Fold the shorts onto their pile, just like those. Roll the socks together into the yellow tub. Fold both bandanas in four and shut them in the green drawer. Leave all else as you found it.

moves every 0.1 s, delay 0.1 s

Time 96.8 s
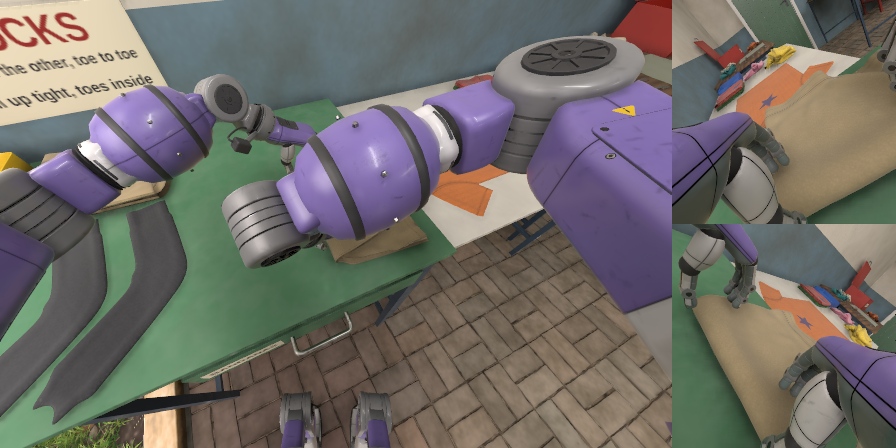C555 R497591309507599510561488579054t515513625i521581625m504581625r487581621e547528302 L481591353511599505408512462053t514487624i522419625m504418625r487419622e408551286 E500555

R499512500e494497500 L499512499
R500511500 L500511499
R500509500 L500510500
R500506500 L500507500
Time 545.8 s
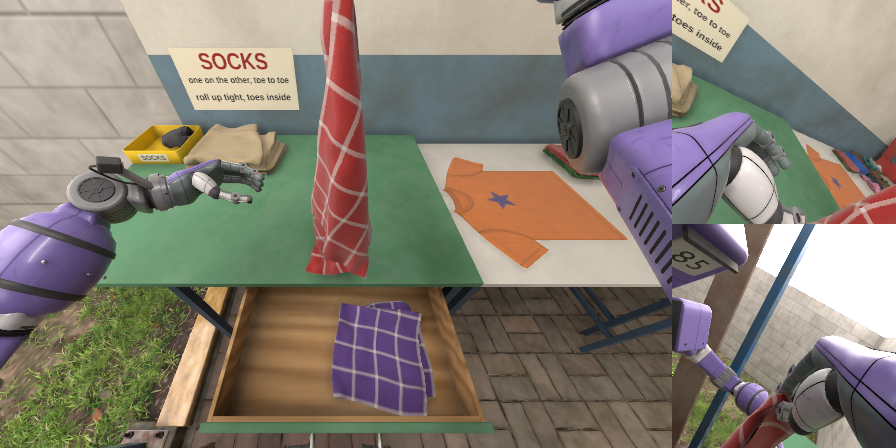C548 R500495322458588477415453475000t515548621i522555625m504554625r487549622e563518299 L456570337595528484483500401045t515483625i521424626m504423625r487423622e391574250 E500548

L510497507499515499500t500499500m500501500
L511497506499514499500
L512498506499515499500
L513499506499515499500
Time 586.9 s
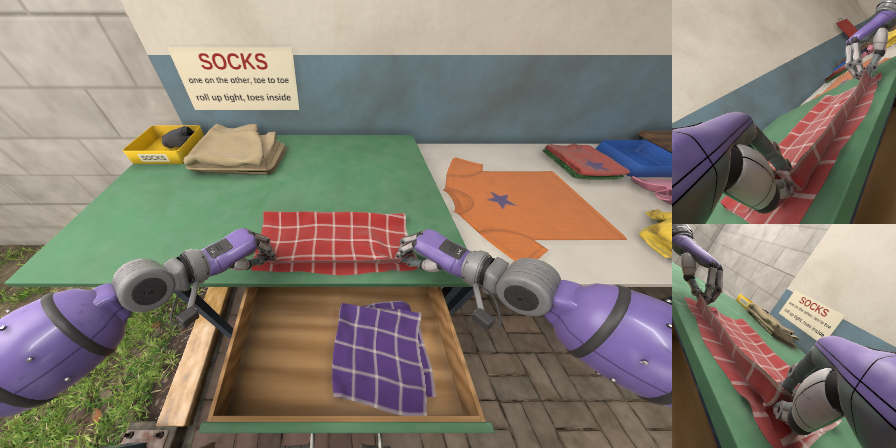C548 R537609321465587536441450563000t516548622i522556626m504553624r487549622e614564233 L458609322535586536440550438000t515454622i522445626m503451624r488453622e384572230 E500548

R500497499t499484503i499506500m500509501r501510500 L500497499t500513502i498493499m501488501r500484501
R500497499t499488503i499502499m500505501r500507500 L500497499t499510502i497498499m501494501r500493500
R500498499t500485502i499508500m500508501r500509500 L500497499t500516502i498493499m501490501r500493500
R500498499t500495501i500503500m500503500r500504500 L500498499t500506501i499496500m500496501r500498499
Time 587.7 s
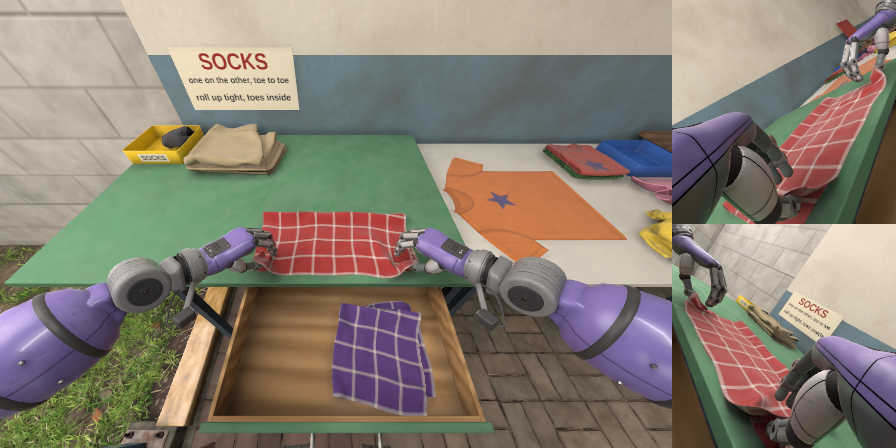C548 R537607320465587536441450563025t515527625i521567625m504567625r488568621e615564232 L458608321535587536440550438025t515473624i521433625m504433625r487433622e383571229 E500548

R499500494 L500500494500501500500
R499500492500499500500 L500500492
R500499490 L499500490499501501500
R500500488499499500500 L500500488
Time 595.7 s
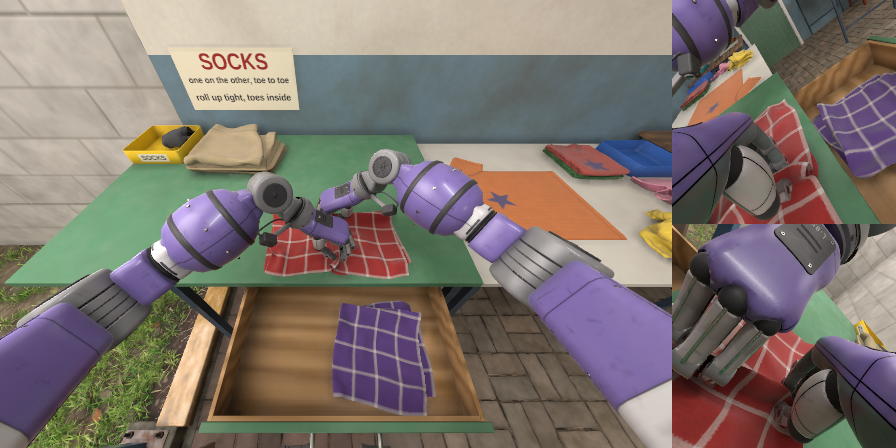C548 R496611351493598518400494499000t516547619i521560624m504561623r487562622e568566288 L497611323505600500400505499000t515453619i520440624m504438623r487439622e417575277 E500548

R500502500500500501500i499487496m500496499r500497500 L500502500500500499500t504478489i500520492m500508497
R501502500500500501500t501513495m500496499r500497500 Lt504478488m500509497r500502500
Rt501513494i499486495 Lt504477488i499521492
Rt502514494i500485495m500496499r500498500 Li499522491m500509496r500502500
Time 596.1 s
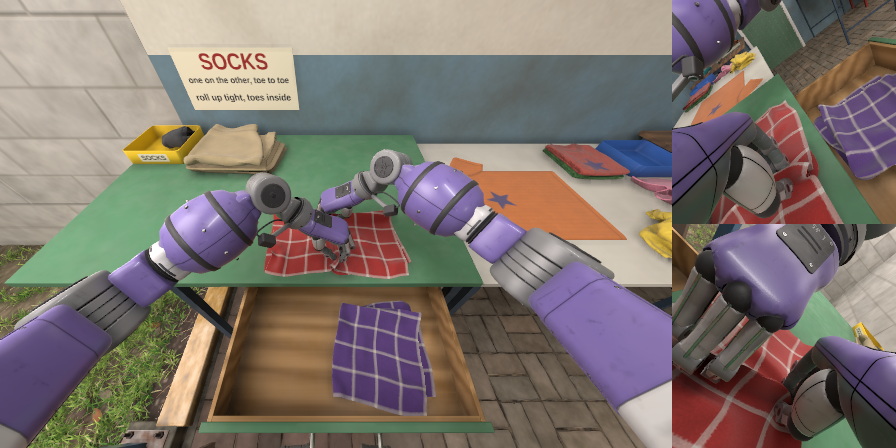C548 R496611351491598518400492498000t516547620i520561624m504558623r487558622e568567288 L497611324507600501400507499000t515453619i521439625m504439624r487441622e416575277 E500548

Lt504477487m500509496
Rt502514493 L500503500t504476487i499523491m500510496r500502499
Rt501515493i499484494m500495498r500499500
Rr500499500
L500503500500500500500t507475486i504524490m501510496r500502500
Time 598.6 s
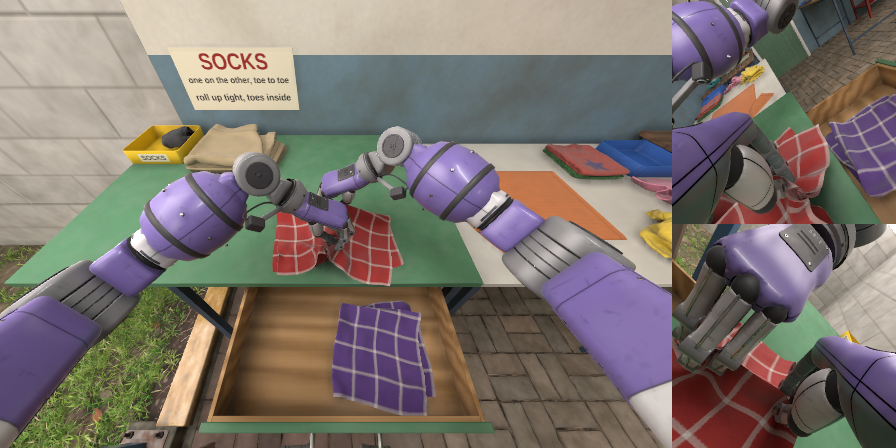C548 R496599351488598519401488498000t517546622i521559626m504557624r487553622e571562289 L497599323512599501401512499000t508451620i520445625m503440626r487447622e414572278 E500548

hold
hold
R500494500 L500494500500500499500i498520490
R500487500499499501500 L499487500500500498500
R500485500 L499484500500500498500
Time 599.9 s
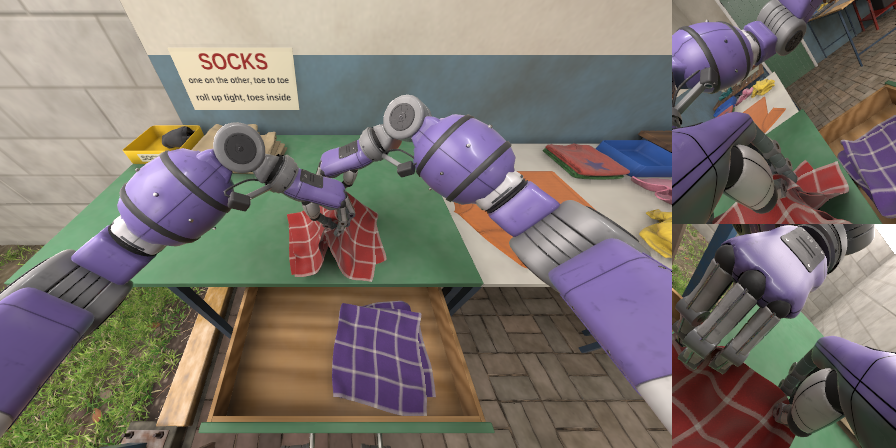C548 R496585351485597518401486497000t517546622i521559626m504557624r487553622e572557291 L496585323519598501402519499000t509451620i522446625m504439626r487447622e412568280 E500548

R500485500 L500485500499500498500
R500485500500500501500 L500485500499500498500
R500485500 L500485500500500498500
R500485500500499501500 L500485500500500498500
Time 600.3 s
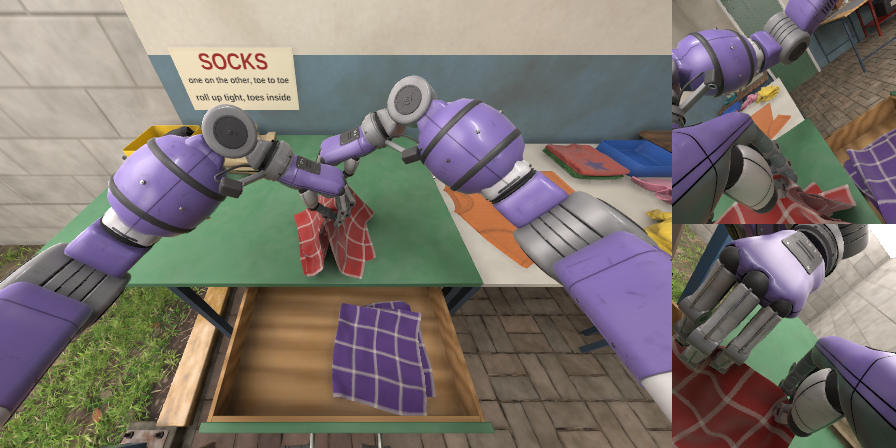C548 R496578351484597518401485497000t517546622i521559626m504557624r487553622e572554292 L496578323522598500402522499000t509451620i522446625m504439626r487447622e412566281 E500548

R500485500 L499485500500500498500
R500486500e501491503 L499485500500500498500
R500486500500500501500e502491503 L499486500500500498500
R500491500 L500491500
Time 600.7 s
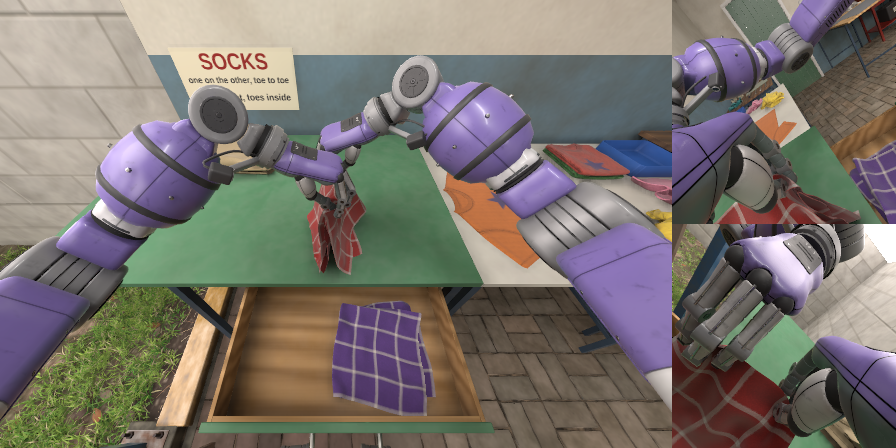C548 R496571351483597518401484496000t517546622i521559626m504557624r487553622e572551293 L496571323525597500403525499000t509451620i522446625m504439626r487447622e412564283 E500548

R500497500
hold
hold
hold
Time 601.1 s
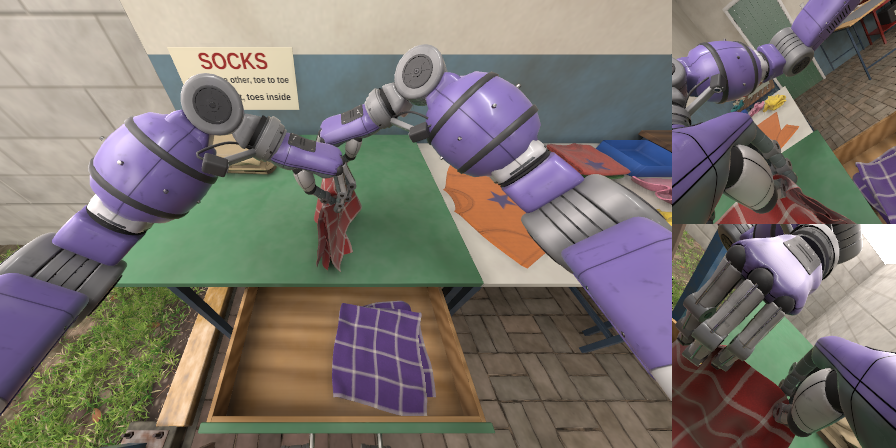C548 R496569351482597518402483496000t517546622i521559626m504557624r487553622e573549293 L496569323526597500403526499000t509451620i522446625m504439626r487447622e412563283 E500548

hold
hold
hold
hold
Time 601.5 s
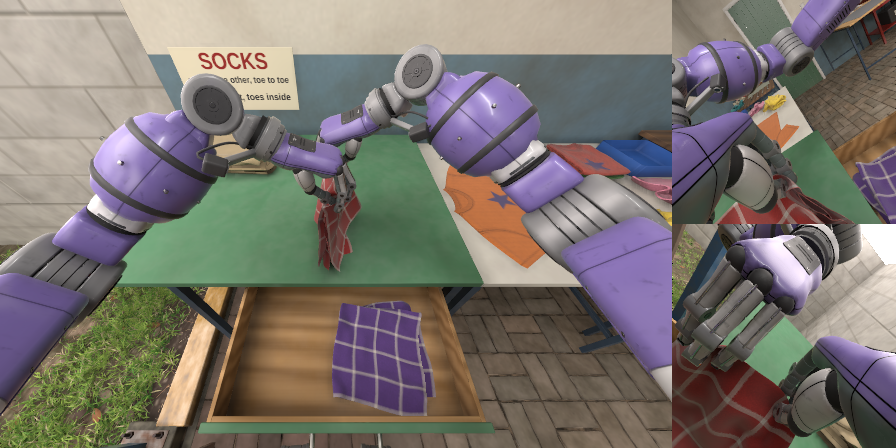C548 R496569351482597518402483496000t517546622i521559626m504557624r487553622e573549293 L496569323526597500403526499000t509451620i522446625m504439626r487447622e412563283 E500548

hold
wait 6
R500494499 L499495498500500499500
R498489498 L498489497
R496488495 L496487495500500498500
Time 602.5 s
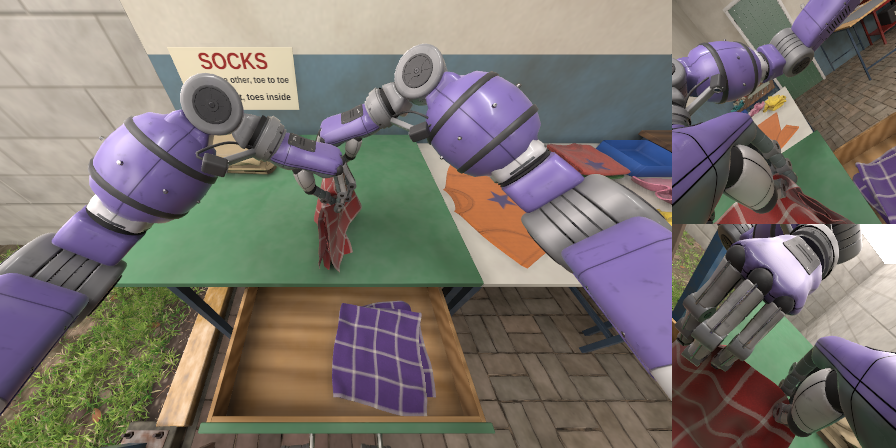C548 R496568351482597518402483496000t517546622i521559626m504557624r487553622e573549293 L496568323526596500404526499000t509451620i522446625m504439626r487447622e412563283 E500548

R495490493 L495489494
R495492492 L494493492500500498500
R494494491 L493495491
R491497489501500500500 L490497488500501498500
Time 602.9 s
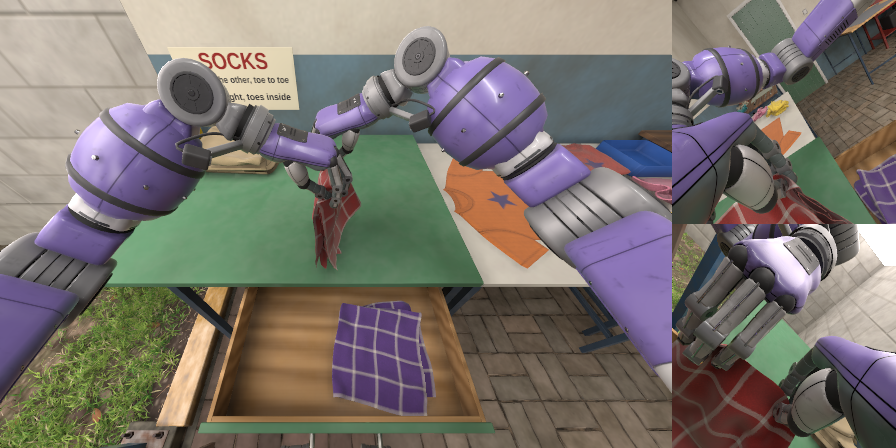C548 R494563348482597518402483496000t517546622i521559626m504557624r487553622e573547294 L494563320529596500404529499000t509451620i522446625m504439626r487447622e410562282 E500548

R487499485501500501500 L487499485500501497500
R482501480 L482501480500500497500e477503479
R479501476499500502500 L478501476500500497500m501515493
R476501472 L476501472500500497500
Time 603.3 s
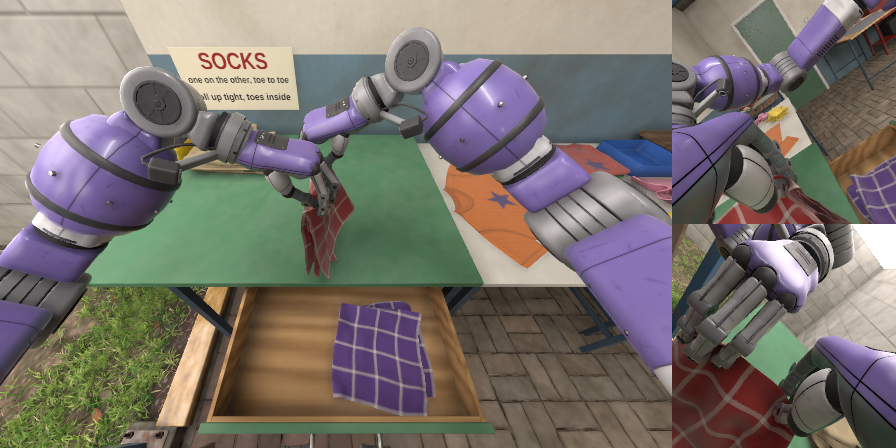C548 R489563342482596519402482496000t517546622i521559626m504557624r487553622e573549293 L488563314532595501405532499000t509451620i522446625m504439626r487447622e402563275 E500548

R474501470500499501500 L473501470499500497500
R473500469500499502500t500507497i499490496m500497499 L472501469499500496500
R473500468t500509496i499488496 L472501469500501496500
R474501470t500507497i499490496 L475501470500501497500
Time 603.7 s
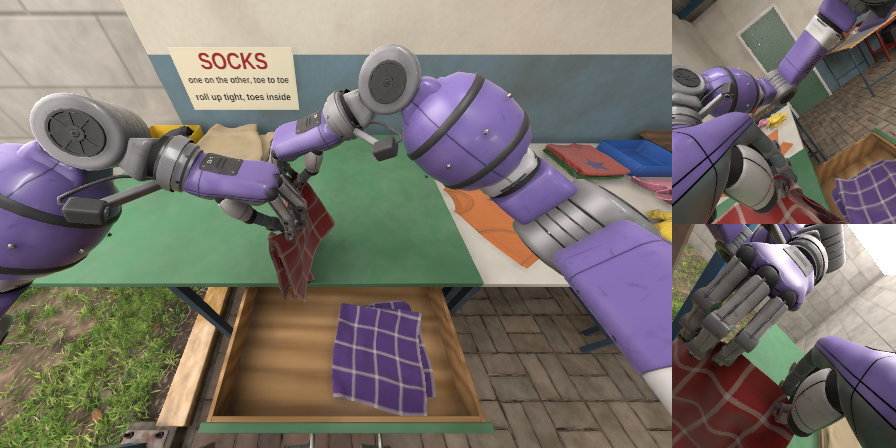C548 R477563329479596519402480496000t516546622i521559626m504557624r487553622e570552293 L477563301537593501407537499000t510451620i522447625m505439626r487447622e389563260 E500548

R477502472500500501500t500509496i499488496m500497499e491501502 L477502472499500497500
R479503472500499502500t500507497i499490496 L478503473
R480503472500499502500t500505498i500491497m500498499 L479504472499500498500
R481507472500499502500 L482507472e491496458
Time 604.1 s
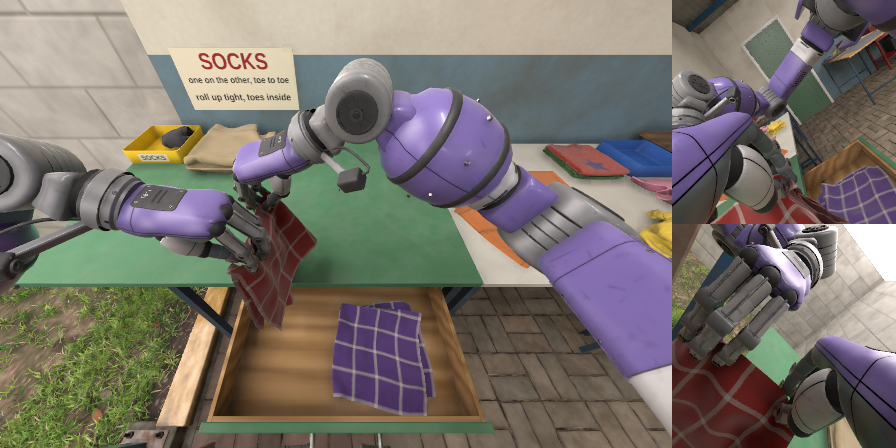C548 R467564316477596519403478495000t516546622i521559626m504556625r487553622e566553294 L467564288541591501409541499000t510451620i522447625m505439626r487447622e378557241 E500548

R483508473500500502500 L483510473500501499500e503519462
R484511474500500502500i499491497 L483512474500501499500
R484512476t500507498 L483513475499500499500
R485514480500499502500t500506498 L483515479499500499500
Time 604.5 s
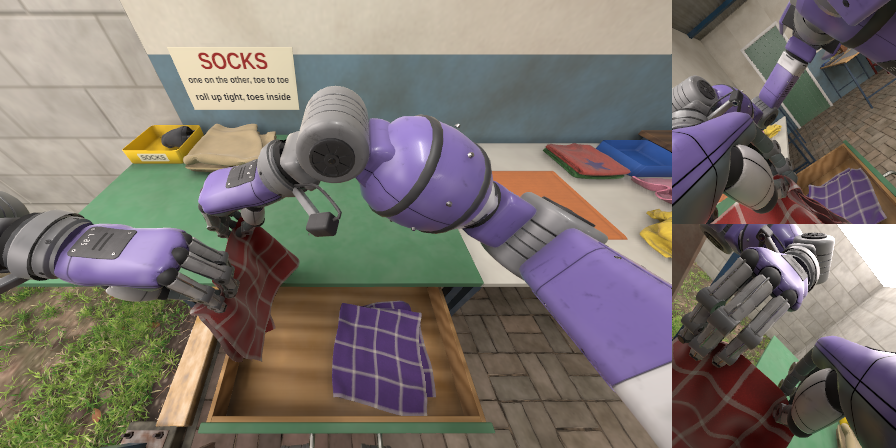C548 R459567304475595519403475495000t516546622i522559626m504556624r487553622e562557294 L459567276544590501410544500000t510451620i522447625m505439626r487447622e378561223 E500548

R487515485 L485516485499500498500
R492511492499500501500 L491511492
hold
hold
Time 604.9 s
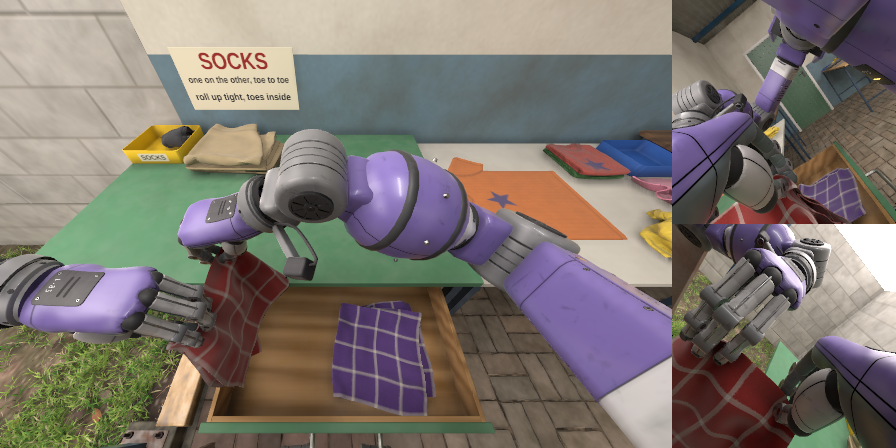C548 R453572298473594518404473494000t516546622i521559626m504556625r487553622e558562293 L453573269546589501411546499000t510451620i522447625m505439626r487447622e384570210 E500548

R500500500
hold
hold
hold
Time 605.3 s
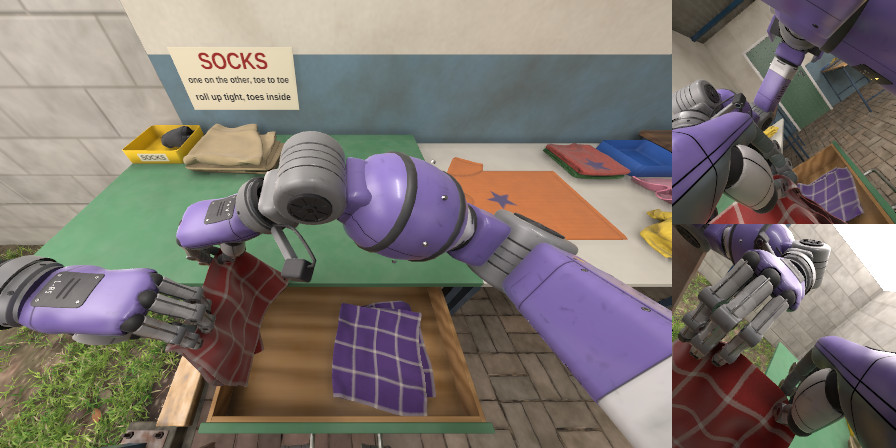C548 R453573298472594518404473494000t516546622i521559626m504556625r487553622e558562292 L453573269546589500411546499000t510451620i522447625m505439626r487447622e384570211 E500548

hold
hold
hold
hold
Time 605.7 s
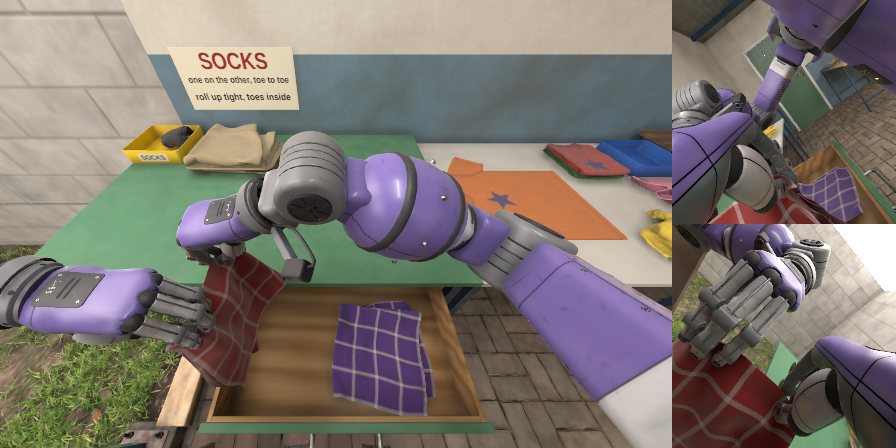C548 R453573298472594518404473494000t516546622i521559626m504556625r487553622e558562292 L453573269546589500411546499000t510451620i522447625m505439626r487447622e384570211 E500548

hold
hold
hold
hold
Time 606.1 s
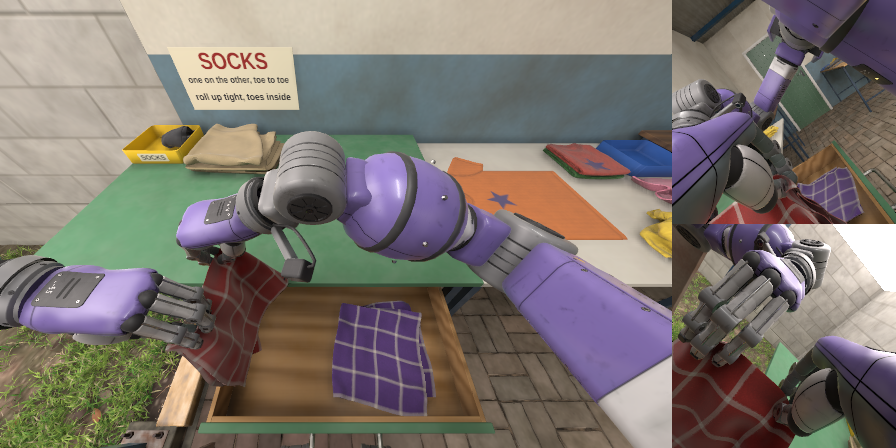C548 R453573298472594518404473494000t516546622i521559626m504556625r487553622e558562292 L453573269546589500411546499000t510451620i522447625m505439626r487447622e384570211 E500548

hold
hold
hold
hold
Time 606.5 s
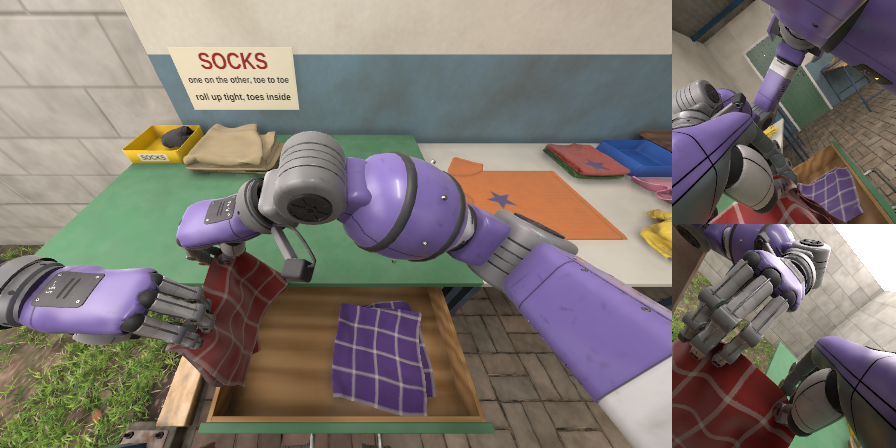C548 R453573298472594518404473494000t516546622i521559626m504556625r487553622e558562292 L453573269546589500411546499000t510451620i522447625m505439626r487447622e384570211 E500548

hold
hold
R507504497 L507504497
R513509494 L513509494500500501500
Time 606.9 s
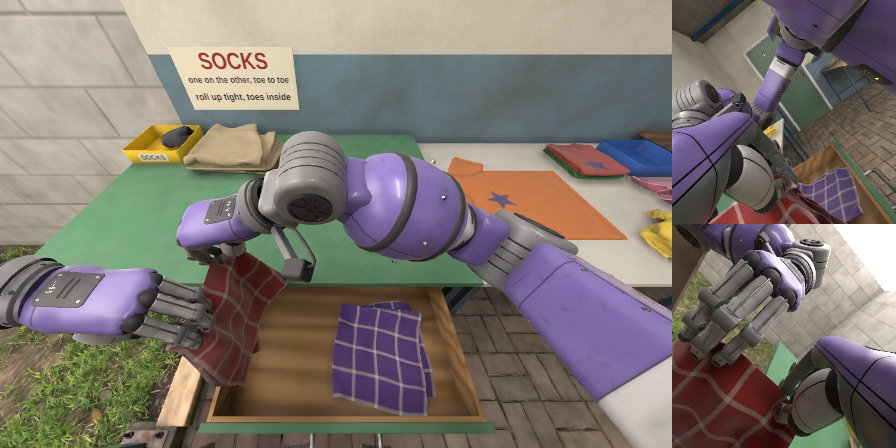C548 R454573297472594518404473494000t516546622i521559626m504556625r487553622e558562292 L453573269546589500411546499000t510451620i522447625m505439626r487447622e384570211 E500548

R512511493 L512511493
R508512495 L508512495500500501500
R503516497500500500500 L503515497500500502500
R500518498 L500517498500500502500
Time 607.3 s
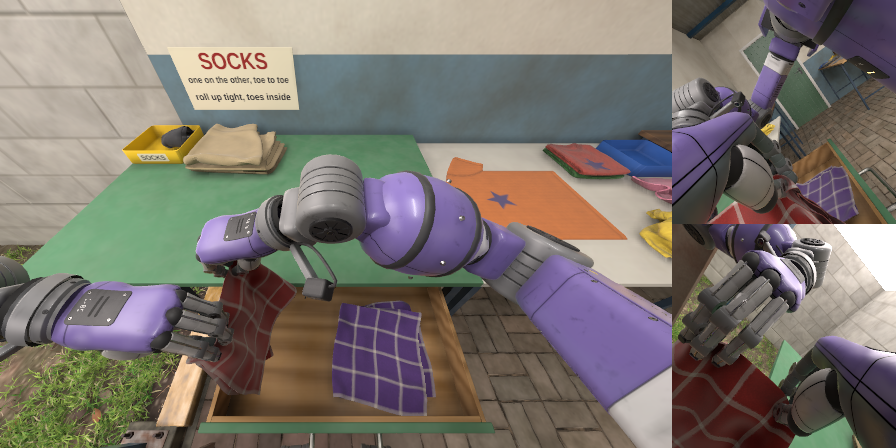C548 R458578295472594518404473495000t516546622i521559626m504556625r487553622e563565290 L458578267544590500410544499000t510451620i522447625m505439626r487447622e385571209 E500548

R498519499500499501500 L498518499500500502500
R497519499 L497518499500500503500
R494517500500500502500 L494517500
R490514501 L490514500500500501500
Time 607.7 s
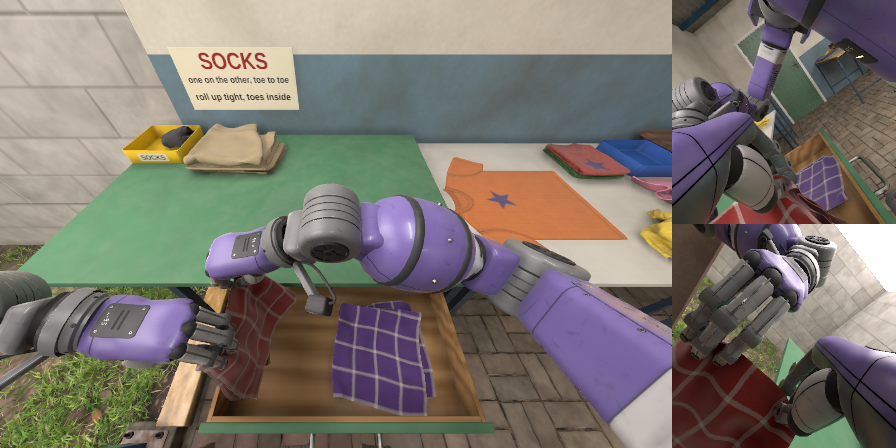C548 R457586294471594518404472494000t516546622i521559626m504556625r487553622e564570286 L457586266541591500409541499000t510451620i522447625m505439626r487447622e387572206 E500548

R486513500500500501500 L486513500500500501500
R484510500 L484511501500500502500
R489506501500500501500 L489506501
hold
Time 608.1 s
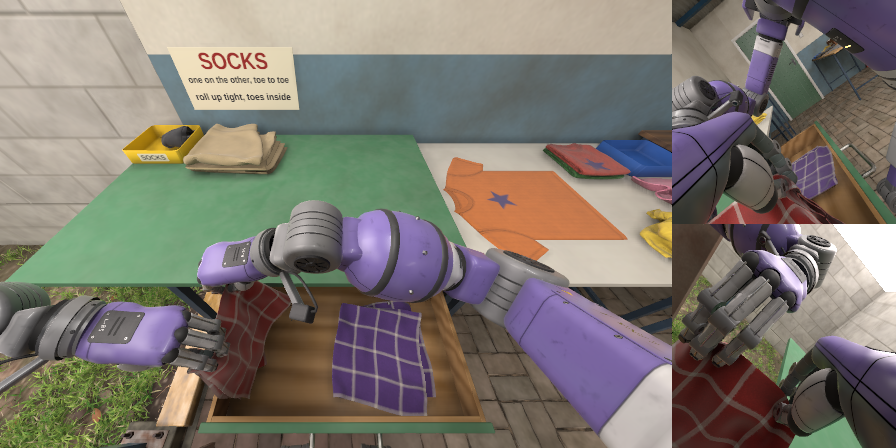C548 R451591295469594518405470494000t516546622i521559626m504556625r487553622e560574285 L451591267539592500408539499000t510451620i522447625m505439626r487447622e388573202 E500548

hold
hold
hold
hold
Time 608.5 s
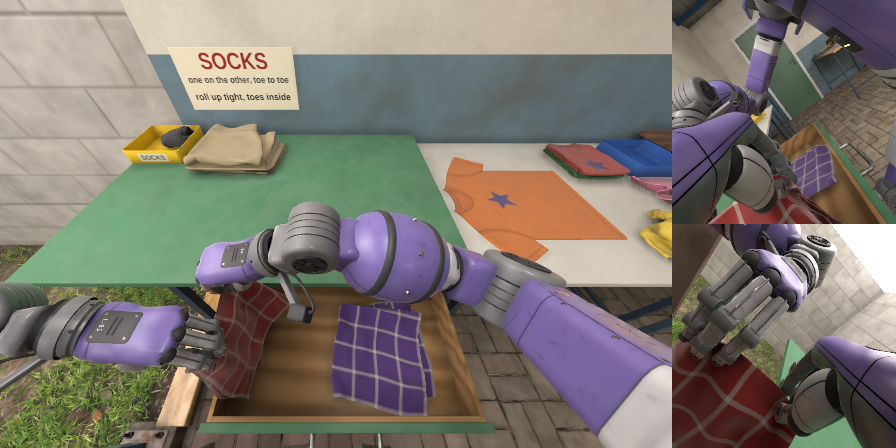C548 R451591295469593518405470494000t516546622i521559626m504556625r487553622e559574285 L451592267539592500408539499000t510451620i522447625m505439626r487447622e388573202 E500548

hold
hold
hold
hold
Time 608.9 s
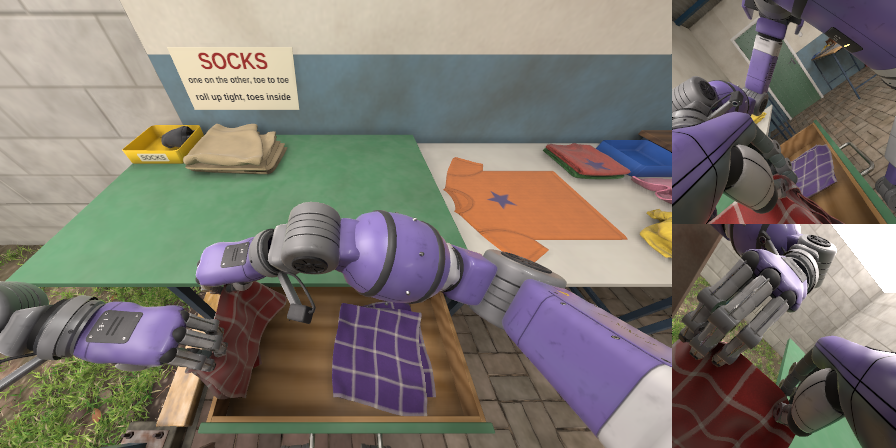C548 R451591295469593518405470494000t516546622i521559626m504556625r487553622e559574285 L451592267539592500408539499000t510451620i522447625m505439626r487447622e388573202 E500548

hold
hold
hold
hold
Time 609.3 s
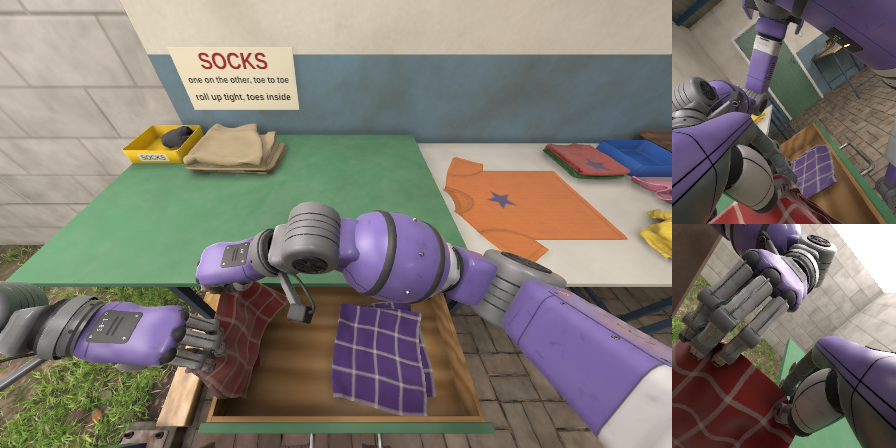C548 R451591295469593518405470494000t516546622i521559626m504556625r487553622e559574285 L451591267539592500408539499000t510451620i522447625m505439626r487447622e388573202 E500548

hold
hold
hold
hold
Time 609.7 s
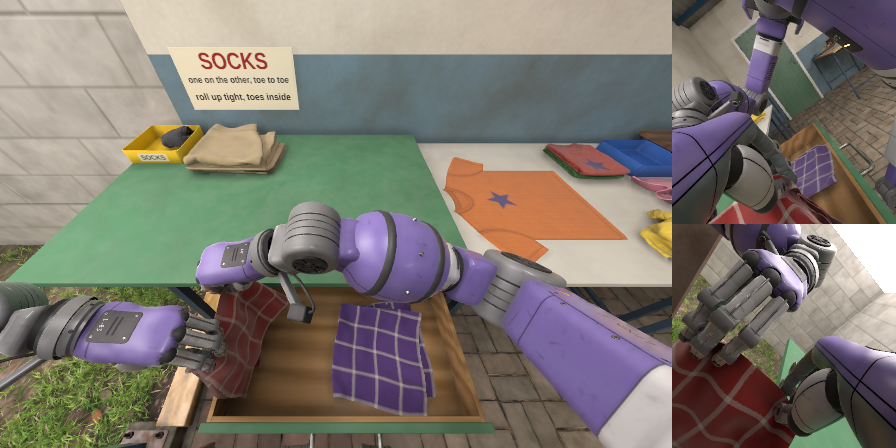C548 R451591295469593518405470494000t516546622i521559626m504556625r487553622e559574285 L451591267539592500408539499000t510451620i522447625m505439626r487447622e388573202 E500548

hold
hold
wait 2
R492505499500497500500 L501505501
R485510499500494501500 L501510502500500501500
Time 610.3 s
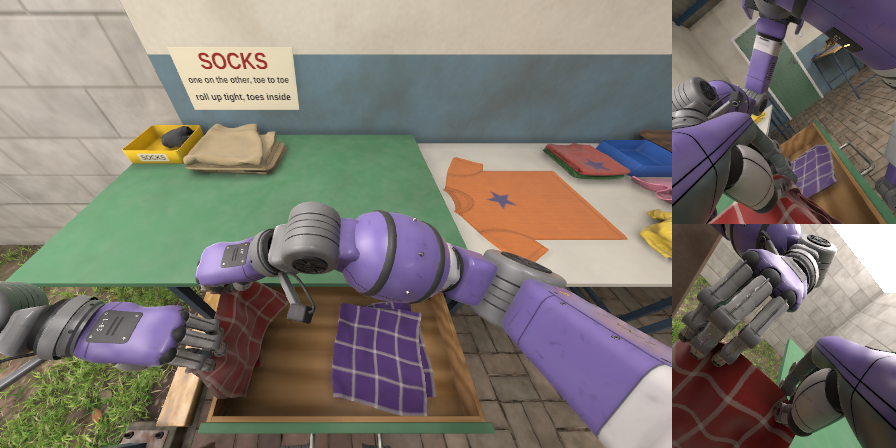C548 R451591295469593518405470494000t516546622i521559626m504556625r487553622e559574285 L451591267539592500408539499000t510451620i522447625m505439626r487447622e388573202 E500548

R484511499500492501500 L501511502500500502500
R488510500500492501500 L502510502501500502500
R492510499500492502500 L503509502501500502500
R494510499500493502500 L503509502500500502500
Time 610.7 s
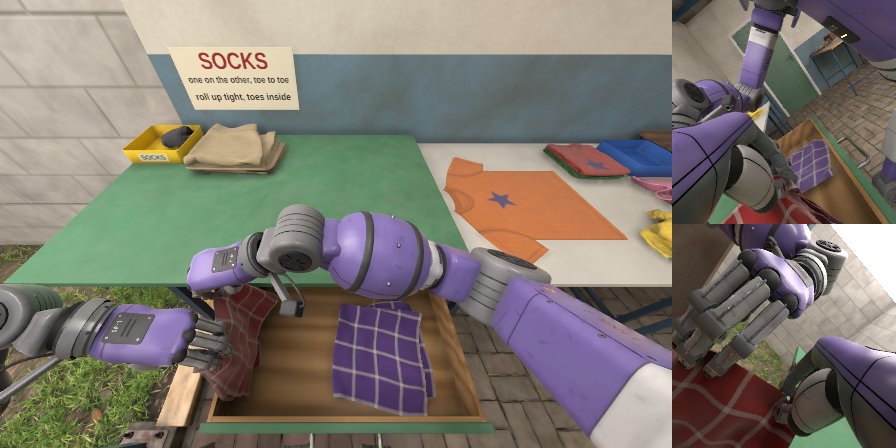C548 R445596294466593515406469484000t516546622i521559626m504556625r487553622e555574286 L451596267537593500407537499000t510451620i522447625m505439626r487447622e389573203 E500548

R497509500500493501500 L504508501
R499508501500493501500e500495503 L504508501500500502500
R501507501500498501500e503498500 L505507500
R504506501500502501500 L507506499500500502500
